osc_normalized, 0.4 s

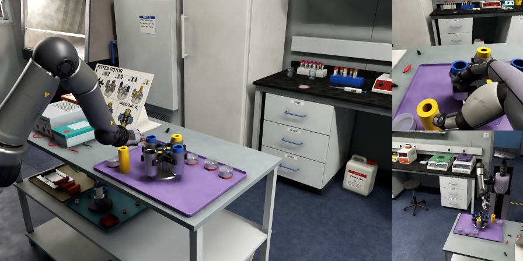R 510 -83 152, 28 72 -63, 93 -37 0, 50, tips 13 8 105, 20 71 105, 6 70 105, -8 34 56. Base. Camera -168 -946 627, 72 59 -38, 63 -77 0

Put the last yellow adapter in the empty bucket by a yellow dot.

[-0.030, 0.012, -0.020, -0.014, 0.010, -0.009, -0.23, 0.000, 0.000, 0.000, 0.000, 0.000, 0.000, 0.000, 0.000, 0.000, 0.000, 0.000, 0.000, 0.000, 0.000, 0.000]
